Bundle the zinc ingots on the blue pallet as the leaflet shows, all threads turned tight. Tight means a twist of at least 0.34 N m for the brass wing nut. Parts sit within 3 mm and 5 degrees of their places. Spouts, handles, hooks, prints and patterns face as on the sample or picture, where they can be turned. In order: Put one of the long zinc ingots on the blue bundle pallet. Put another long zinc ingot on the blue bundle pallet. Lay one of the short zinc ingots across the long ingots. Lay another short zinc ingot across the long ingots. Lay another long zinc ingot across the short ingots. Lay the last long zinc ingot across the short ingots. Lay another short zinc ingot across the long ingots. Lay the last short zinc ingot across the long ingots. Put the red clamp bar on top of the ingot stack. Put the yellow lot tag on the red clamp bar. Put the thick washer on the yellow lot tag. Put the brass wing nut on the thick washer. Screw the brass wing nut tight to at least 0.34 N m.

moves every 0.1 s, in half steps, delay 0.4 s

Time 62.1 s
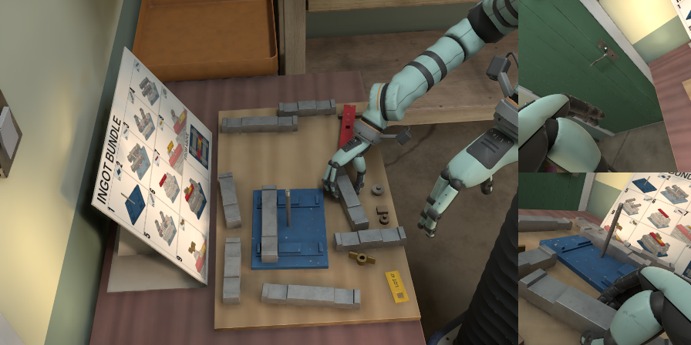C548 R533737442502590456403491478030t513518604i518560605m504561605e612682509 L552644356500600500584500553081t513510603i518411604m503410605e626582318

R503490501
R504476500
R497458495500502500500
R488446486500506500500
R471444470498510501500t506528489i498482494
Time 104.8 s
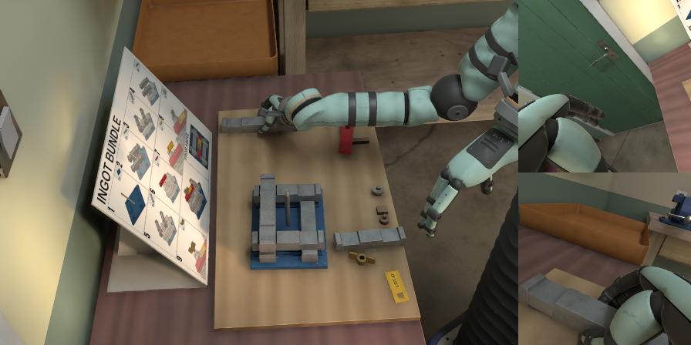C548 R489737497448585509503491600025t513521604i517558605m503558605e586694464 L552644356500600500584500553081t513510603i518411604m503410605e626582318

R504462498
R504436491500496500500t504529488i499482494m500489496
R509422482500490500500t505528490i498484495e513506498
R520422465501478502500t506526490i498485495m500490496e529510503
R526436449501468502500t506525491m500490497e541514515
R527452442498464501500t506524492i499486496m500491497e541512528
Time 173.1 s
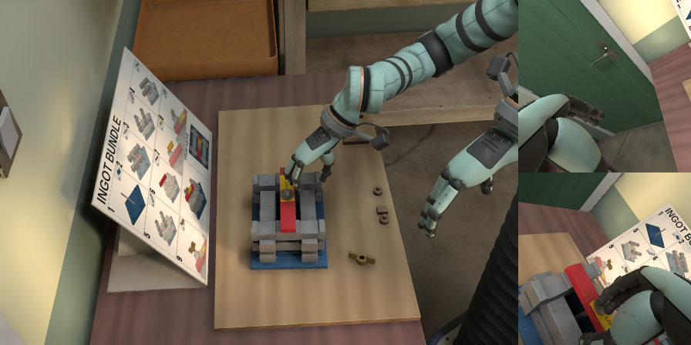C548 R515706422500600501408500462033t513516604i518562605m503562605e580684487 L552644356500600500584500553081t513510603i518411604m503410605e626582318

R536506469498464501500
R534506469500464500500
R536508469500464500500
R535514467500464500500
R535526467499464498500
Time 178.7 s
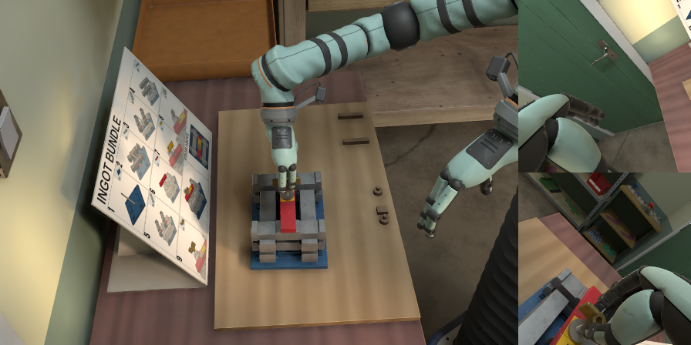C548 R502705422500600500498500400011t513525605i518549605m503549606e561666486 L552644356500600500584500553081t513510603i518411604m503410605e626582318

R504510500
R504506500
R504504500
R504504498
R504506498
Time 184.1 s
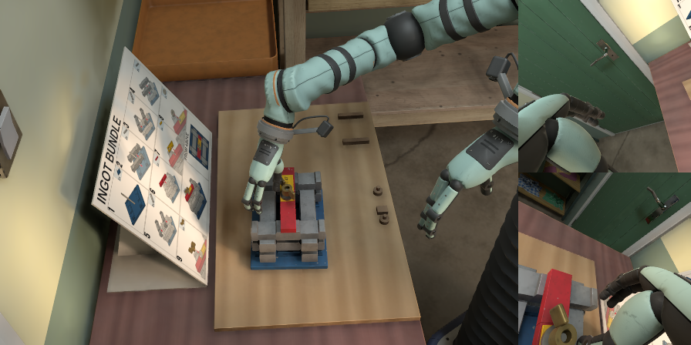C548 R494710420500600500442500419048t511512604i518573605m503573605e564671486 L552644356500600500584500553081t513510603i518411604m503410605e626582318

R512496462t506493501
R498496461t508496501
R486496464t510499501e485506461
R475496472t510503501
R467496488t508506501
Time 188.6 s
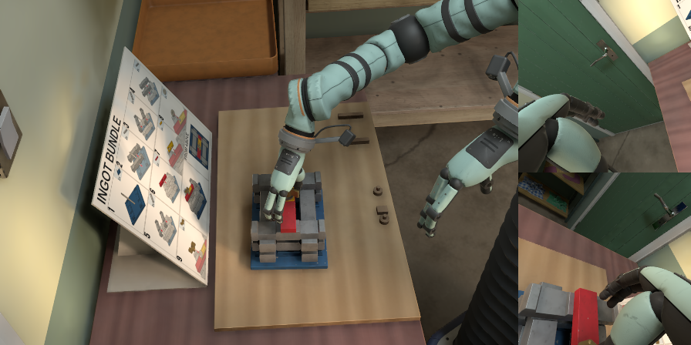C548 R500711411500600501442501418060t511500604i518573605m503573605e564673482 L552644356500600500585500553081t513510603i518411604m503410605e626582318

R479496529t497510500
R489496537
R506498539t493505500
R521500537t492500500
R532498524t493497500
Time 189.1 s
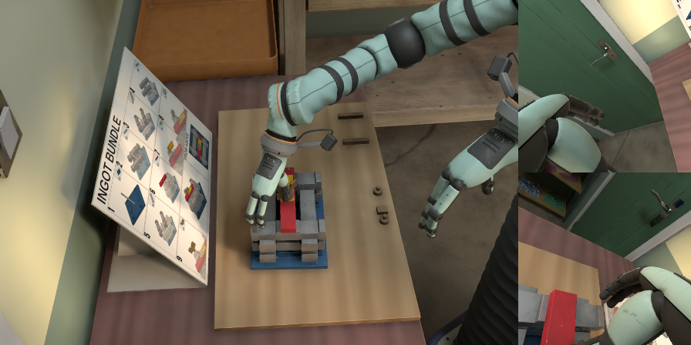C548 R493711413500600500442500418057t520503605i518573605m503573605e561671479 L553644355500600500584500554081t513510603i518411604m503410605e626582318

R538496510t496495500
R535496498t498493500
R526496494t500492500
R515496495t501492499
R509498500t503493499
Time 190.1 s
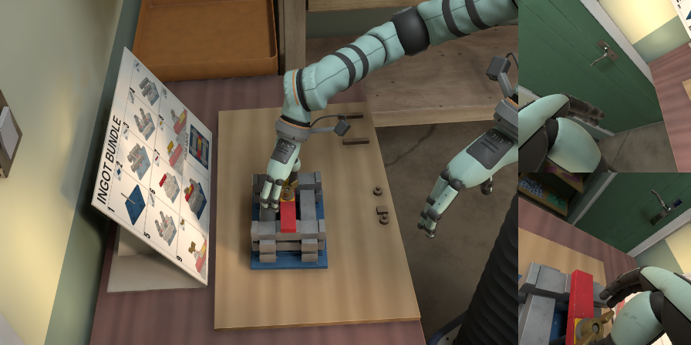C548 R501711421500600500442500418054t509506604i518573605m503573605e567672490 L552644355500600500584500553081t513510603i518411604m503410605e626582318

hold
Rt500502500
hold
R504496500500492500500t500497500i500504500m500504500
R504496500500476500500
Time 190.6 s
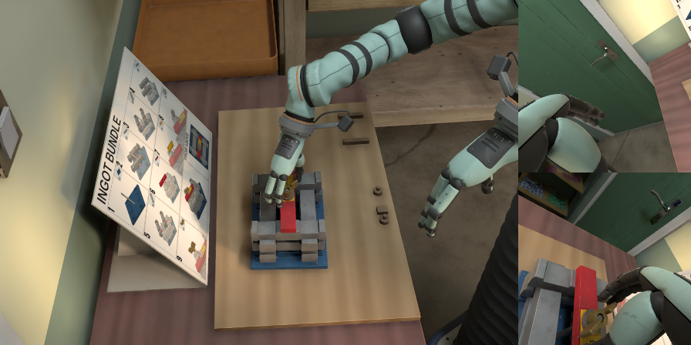C548 R502711422500600500442500418055t513505605i518573605m503573605e568673491 L552644356500600500584500553081t513510603i518411604m503410605e626582318

R502496499500458500500
R500496500500438500500
R502496499500428500500t500499500
R502496499500424500500
R504494498498436501500t500505500i500494500m500494500
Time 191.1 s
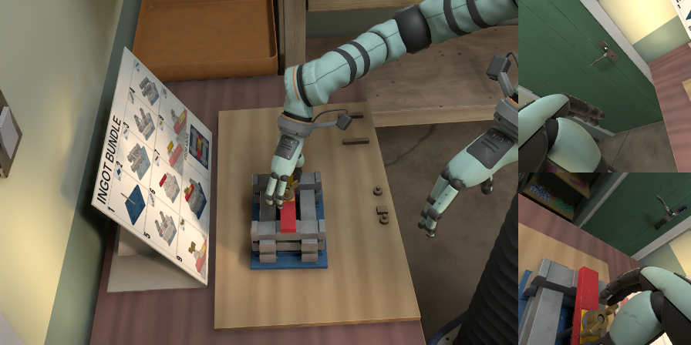C548 R502711423500600500453500412060t513503605i518576605m503576605e567671490 L553644356500600500584500553081t513510603i518411604m503410605e626582318

R505492497498462501500t500511500i500488500m500489500
R506492499501478502500t500511500i500487500m500488500
R506490499501482502500t500510500i500488500m500488500
R504492500500486500500t500510500i500495500m500495500
Rt500504500i500495500m500495500
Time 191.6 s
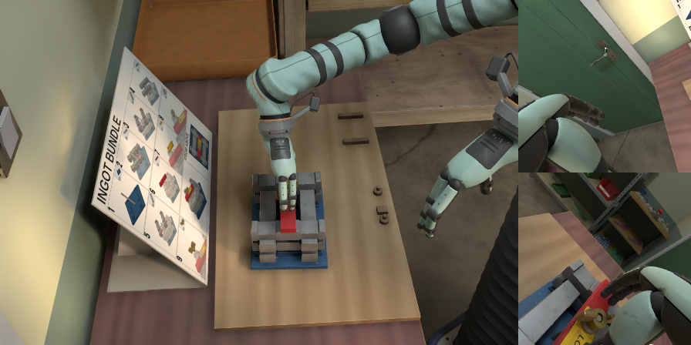C548 R502711422500600499513499401057t513504605i518574605m503574605e559666482 L552644356500600500584500553081t513510603i518411604m503410605e626582318

R502496499t500503500m500497500
Rt500502500i500498500m500498500
Rt501510498i500494499m500496499
Rt500505500i500496500m500495500
Rt500505500i500496500m500495500
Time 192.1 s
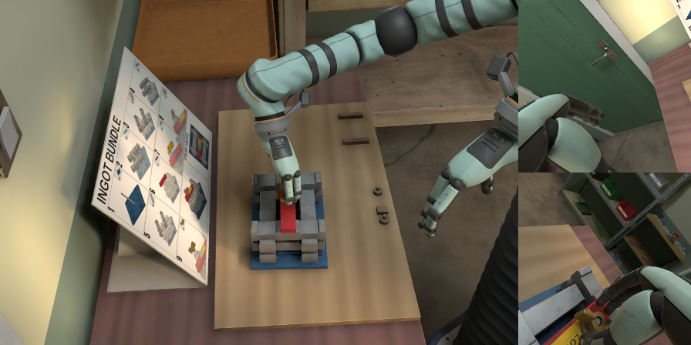C548 R503710422500600500525500403031t513517605i518560605m503561605e557665480 L552644356500600500584500553081t513510603i518411604m503410605e626582318

Rt500498500i500497500m500495500
Ri500496500m500495500
Ri500496500m500495500
Ri500496500m500495500
Ri500496500m500495500
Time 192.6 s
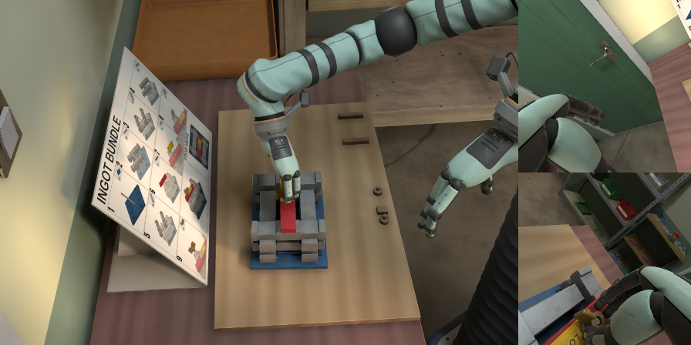C548 R503710422500600500525500403019t513523605i518554605m503555605e557665480 L552644356500600500584500553081t513510603i518411604m503410605e626582318

Ri500497500m500495500
Rt500509498i500495498m501497498
Rt502520494i499489495m501494496
Rt503528489i499483492m501491494
Rt502519494i499488495m500493496
Rt502516495i498490496m500493497
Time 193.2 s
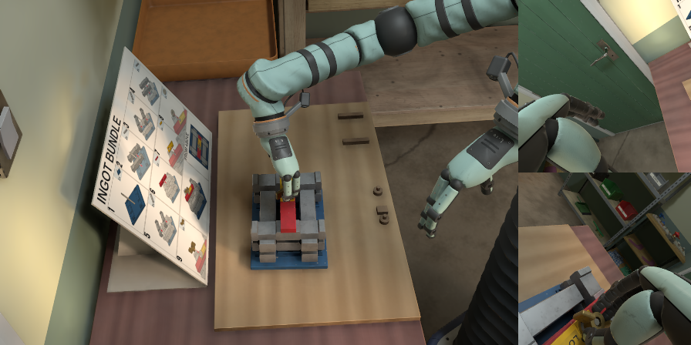C548 R503710422500600500525500403014t513522604i518549605m503548606e557665480 L552644355500600500584500554081t513510603i518411604m503410605e626582318

hold
Rt502518494
Rt502517495
R502496499500508500500
R502496499500520500500
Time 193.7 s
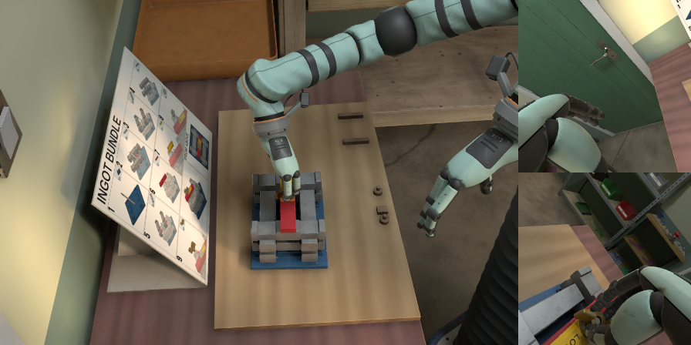C548 R503710422500600500525500403011t513525604i518548604m503549605e557665480 L552644356500600500584500553081t513510603i518411604m503410605e626582318

R504496500500536500500m501494497
R504496500500554500500t501517494e530518532
R506498499500562500500t502518493i500488495
R506496499500564500500t503521492i500487494m500492496
R508496498500564500500t504523490i499485493m500490495
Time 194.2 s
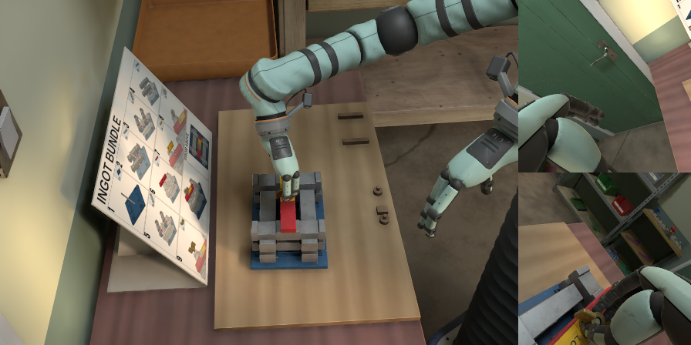C548 R503710422500600500514500401011t513525604i517548605m503548605e559666483 L552644356500600500584500553081t513510603i518411604m503410605e626582318

R507498496500564500500t505524490e524516517
R507496496500566500500e521520507
R507496496501566502500e517522498
R506496495500564500500e513526487
R506496495500564500500
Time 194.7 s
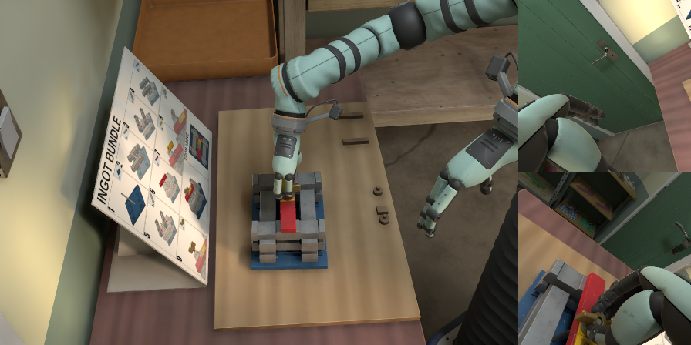C548 R503710422500600500457500410010t511526603i517548604m502550605e567670491 L552644356500600500584500553081t513510603i518411604m503410605e626582318

R506496495500566500500
R505496493500566500500
R504496494502564499500
R504496494502564499500
R504496494501564502500
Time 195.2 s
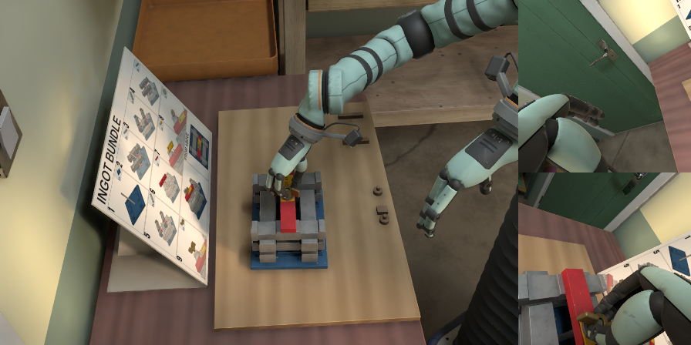C548 R503710421500600500409500458010t510526603i515549604m502550605e571677488 L552644356500600500585500553081t513510603i518411604m503410605e626582318

R502496495501566502500i502485493m502487494
R501496497502566499500t507525490i502484493m502485494
R501496497502564499500i501484493m502484493
R500496496500564500500t507525489i498488495m502483493
R500496496500566500500t508526489i498490496m503482492
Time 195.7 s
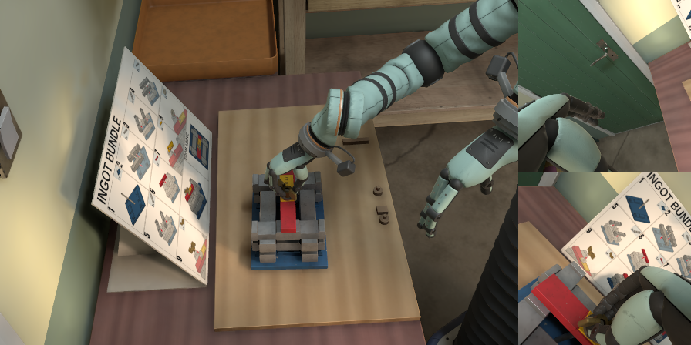C548 R502710421500600500402500518010t510527603i516547604m502551606e573685471 L552644356500600500584500553081t513510603i518411604m503410605e626582318

R502496499502566499500i500488495
R503496501502566499500
R502496499502566499500e490472422
R503496501502564499500t515528488i501491496m500479490
R505496502502556499500
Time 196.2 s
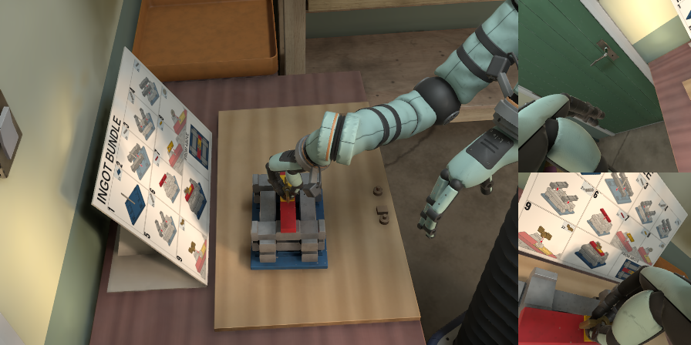C548 R501710421500600499430501572008t507527603i516543603m503552607e575688448 L552644355500600500584500554081t513510603i518411604m503410605e626582318

R506496499500544500500t519530487i501493497m500478489
R505496497500528500500
R504496496499512498500t518530486m501479490
R504496496501504497500m502481491
Rt518530486m502478489
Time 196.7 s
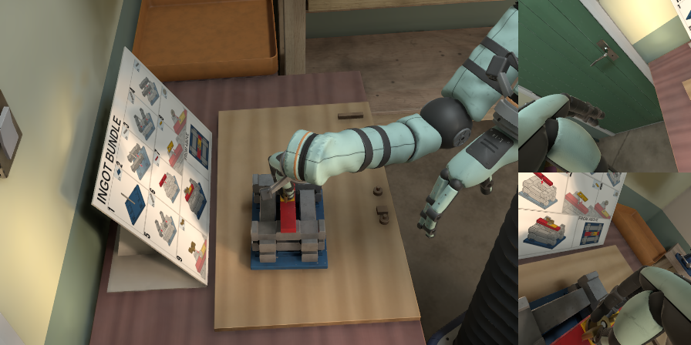C548 R500710422500600500477500597006t504527603i516540603m503552607e573680430 L552644356500600500585500553081t513510603i518411604m503410605e626582318

hold
R505496497499498498500t509515495i500496498m503488495
R505496497499494498500t498500500i500499500m501500500
R505498497500492500500t498499500i500501500m501501500
R505498497500492500500t498498500i500501500m501502500
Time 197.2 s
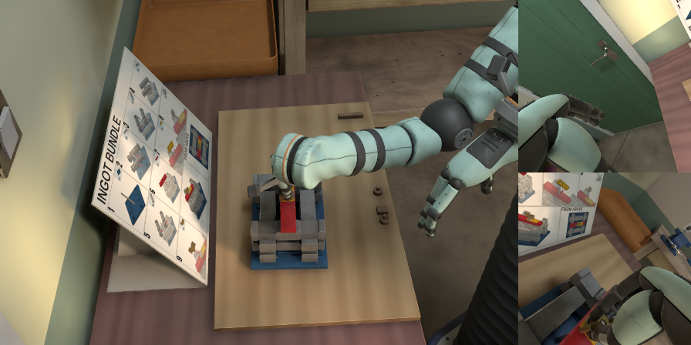C548 R500710422500600501483500598006t508528603i517541603m501552608e572679429 L552644356500600500584500553081t513510603i518411604m503410605e626582318

R506498499499488498500t499498499i500501499m501502499
R506498499499484498500t499497499i500502499m501502499
R506498499500476500500t502492500i500512500m501508498
R507496501500468500500t504487501i500522501m501512498
R508496503500462500500t505484501i500530500m501514498e504520547
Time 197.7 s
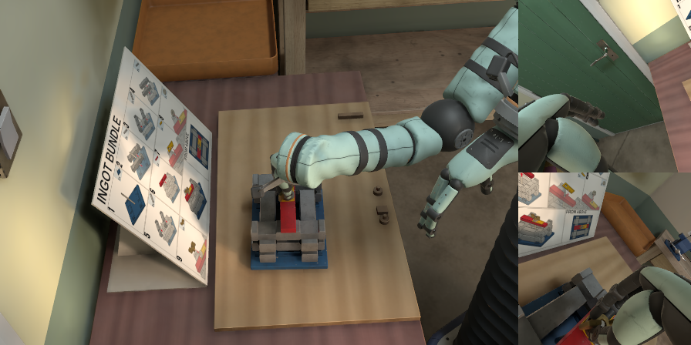C548 R500710422500600500476500597011t507526604i517543604m502555608e573681431 L552644356500600500584500553081t513510603i518411604m503410605e626582318

R506496504500462500500t504483500i500524500m501514499
R505498502500462500500t503487501i500514501m500511500
R505498502499462498500t502493500i500505501m500507500
R504498500499470498500
R503496501500486500500
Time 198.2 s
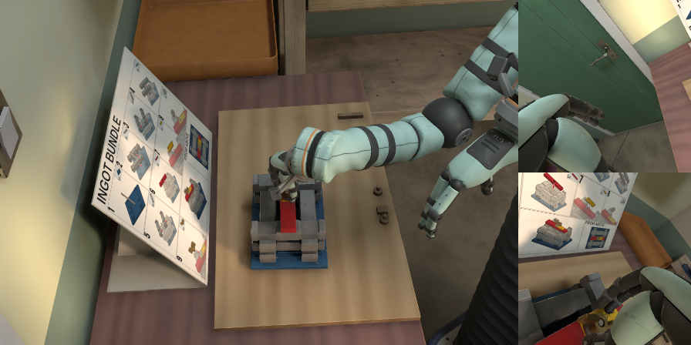C548 R501710422500600500450500587044t510512604i518568604m503568605e575686441 L553644355500600500585500553081t513510603i518411604m503410605e626582318

R503496501
hold
hold
R503496501500484500500
R503496501500464500500e492500551
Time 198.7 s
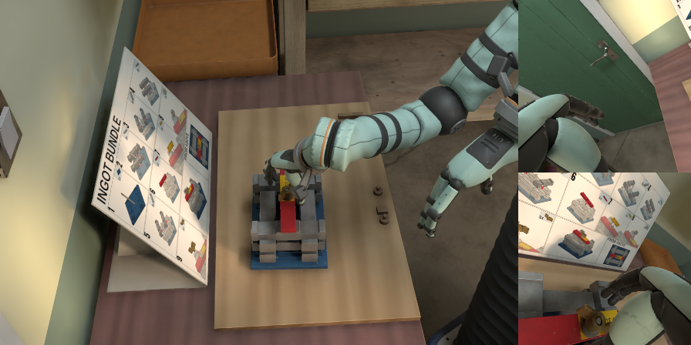C548 R502710423500600500431500572062t513502604i518577605m503577605e576688448 L552644356500600500584500554081t513510603i518411604m503410605e626582318

R503496501498438501500
R503496501498414501500
R503496501500404500500
R503496501499400498500
R502496499499400498500
R502496499497400499500
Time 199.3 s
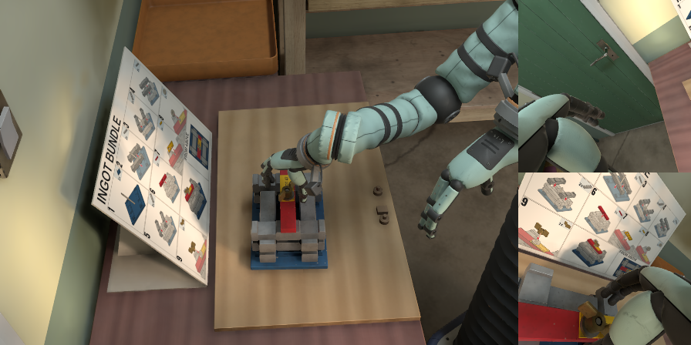C548 R502710422500600500410500543062t513502604i518577605m503577605e574687466 L552644355500600500585500553081t513510603i518411604m503410605e626582318

R503496501497400499500
R502494499497402499500
R500494500497402499500
R500494500497402499500e467472488
R500494500497402499500
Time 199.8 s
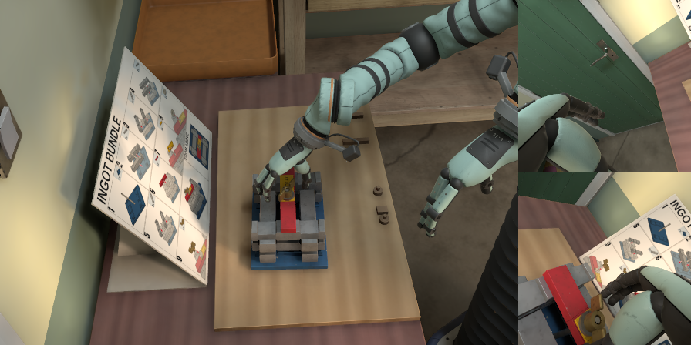C548 R502711423500600501417501443062t513502604i518577605m503577605e570674490 L552644356500600500584500553081t513510603i518411604m503410605e626582318

R502494499497400499500
R502494499498400501500
R504494498500406500500t500504500i500497500m500497500
R505494497500436500500t500510500i500491500m500492500
R506494499501466502500t500514500i500487500m500488500
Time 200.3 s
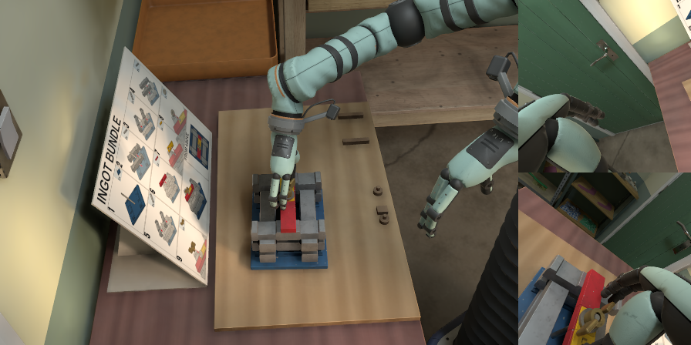C548 R502711423500600501487501401062t513502604i518577605m503577605e560666486 L552644356500600500584500553081t513510603i518411604m503410605e626582318

R509496500501480502500t500513500i500488500m500488500
R508496503500484500500t500510500i500489500m500489500
Rt500506499i500496499m500498499
Rt500499500i500499500m500499500
Rt500499500i501500500m500499500
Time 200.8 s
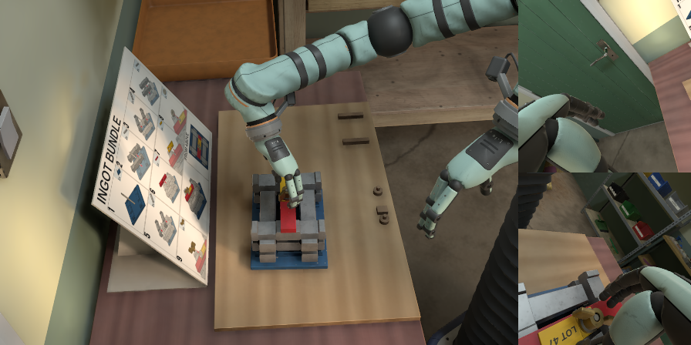C548 R502710423500600500548500412043t513512604i518567605m503568605e553661474 L552644355500600500584500553081t513510603i518411604m503410605e626582318

R504496498t500506499i500495499m500496499
Rt500501500i500499500m500498500
Rt500504500i500496500m500496500
Rt500502501i500498501m500497501
Ri500497501m500496501
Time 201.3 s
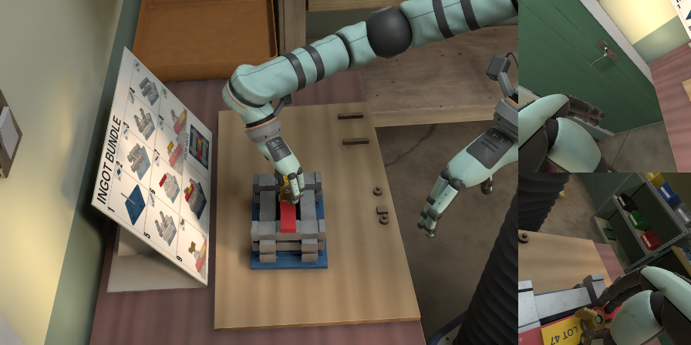C548 R502710423500600499552500415031t513518604i518561605m503562605e553661473 L552644356500600500584500553081t513510603i518411604m503410605e626582318

Rt500503500i500496500m500495500
Rt500504500i500495500m500495500
Rt499504500i500494500m500494500
Rt499504500i500495500m500495500
Rt500499500i500499500m500494500
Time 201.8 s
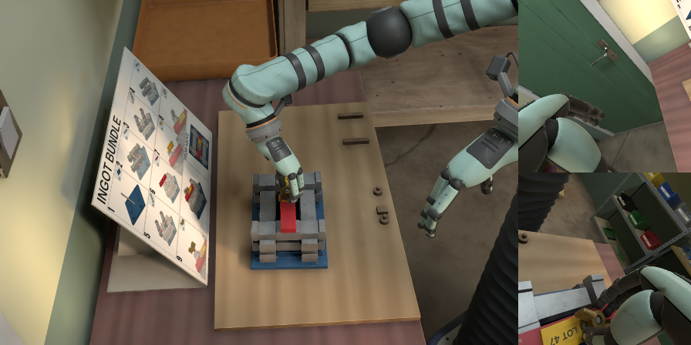C548 R502710423500600500552500415021t513523605i518556606m503557606e553661473 L552644356500600500584500553081t513510603i518411604m503410605e626582318

Rt500506498i500495498m500498499
Rt502518494i499488496m500495497
Rt503528488i499482492m501492495
Rt503529487i499481492m501490495
hold
Rm500489495
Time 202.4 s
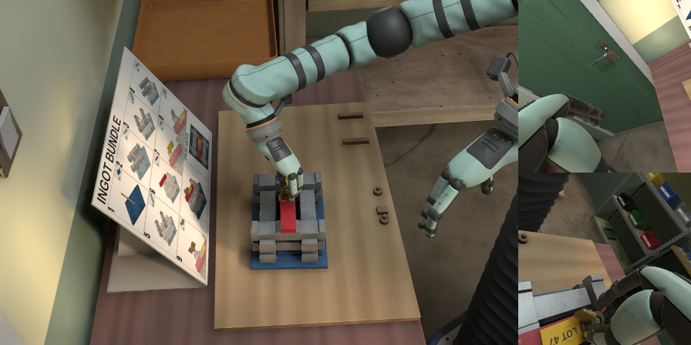C548 R503710423500600500552500415012t513526604i518550605m503550606e553661473 L552644356500600500584500553081t513510603i518411604m503410605e626582318

Rt503528487i493488494
R504494498500498500500t504527487
hold
Rm501487494
R503496496500508500500
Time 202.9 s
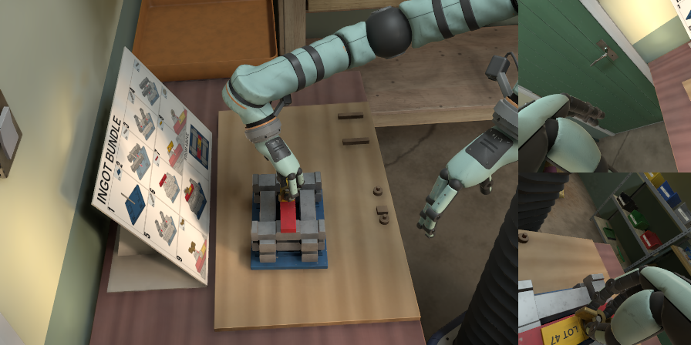C548 R502710423500600500552500415007t513528604i524544604m503551605e553661473 L552644356500600500585500553081t513510603i518411604m503410605e626582318

R503496496500522500500t506526488i495486493
R504496496501538502500
R504496496501554502500
R503496496500564500500
R498496496500568500500t508528487i500488494m502486493e533520544
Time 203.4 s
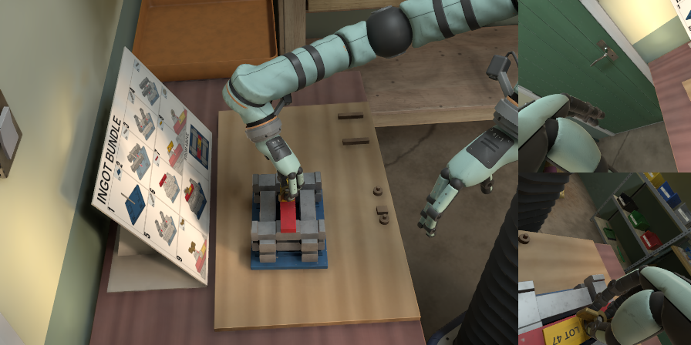C548 R503710423500600500549500413008t512528604i521546604m502551605e553662475 L552644356500600500585500553081t513510603i518411604m503410605e626582318

R498494496500568500500t511529487i500487495m502484493
R498496496498568501500
R500496496498560501500t512530486i499491496m502483492
R499494498498548501500
R500494500498532501500
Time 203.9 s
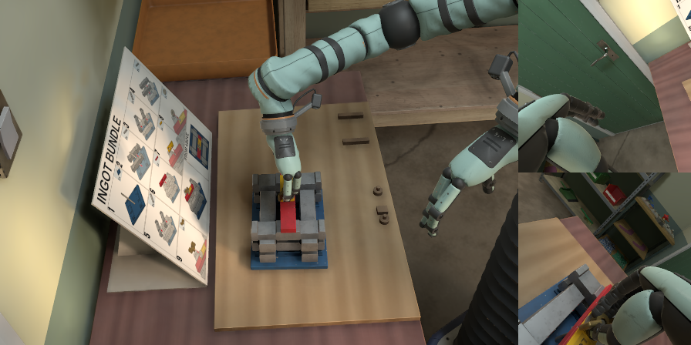C548 R504710423500600501498501400008t508528604i517544603m502553606e562667488 L553643356500600500584500554081t513510603i518411604m503410605e626582318

Rt515530486i499494497
Rt517530486m502484493
hold
Rt518531486i500495498m501482491
R500496500502508499500
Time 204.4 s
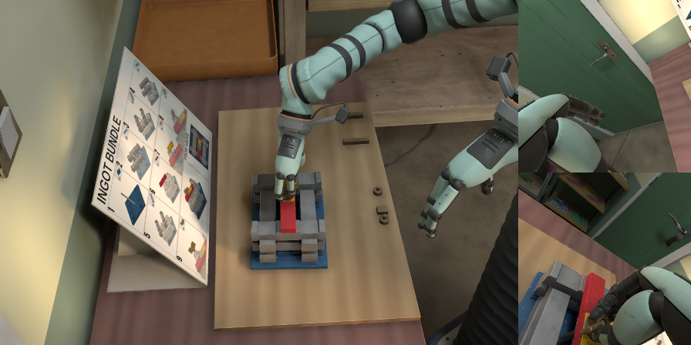C548 R504710422500600500458500409007t505527603i517541603m502553606e566668493 L552644355500600500584500554081t513510603i518411604m503410605e626582318

R502496499502518499500
R504496498501526502500t519530485i499493496m502484492
R504496498501528502500
R504496498500522500500
R503494501500512500500t520530485i500495498m502482491
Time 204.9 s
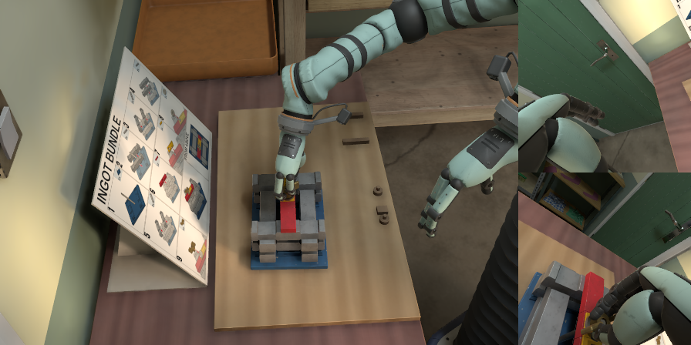C548 R504710422500600500452500412006t506528604i517542603m501553606e566668494 L552644356500600500584500553081t513510603i518411604m503410605e626582318

hold
Rm503483492
hold
R502496499500512500500i500493497m504481490
R503496496501526502500m501479489
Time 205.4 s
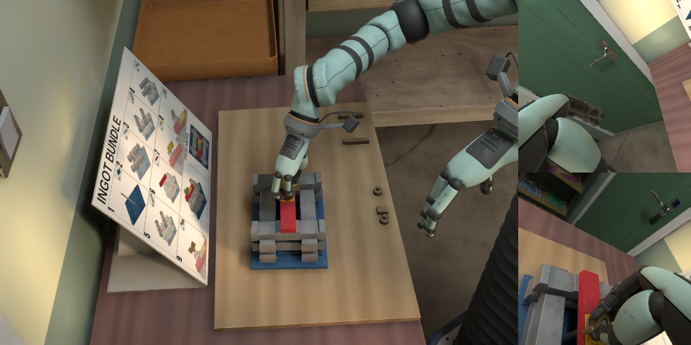C548 R504710422500600500441500419006t506529603i516542603m501554606e567669494 L552644356500600500584500553081t513510603i518411604m503410605e626582318

R503496496501534502500e509516491
R503496496500538500500
R503496496500538500500m502482492
R502494499500538500500
R502494499500532500500
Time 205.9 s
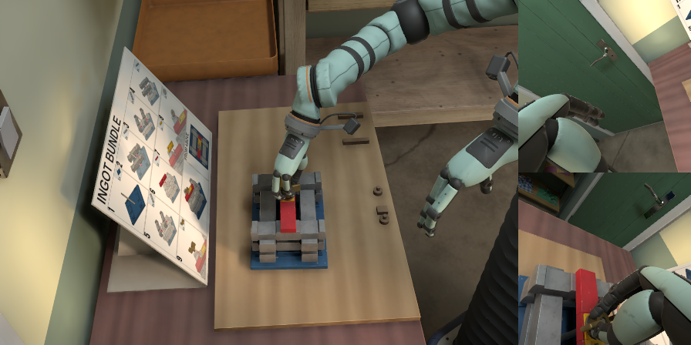C548 R504710422500600500429500429006t506529603i517542603m502554606e568670494 L552644356500600500585500553081t513510603i518411604m503410605e626582318

Rt520530484m500476487
hold
Rm499478489
Rm500479490
R502494499503510501500
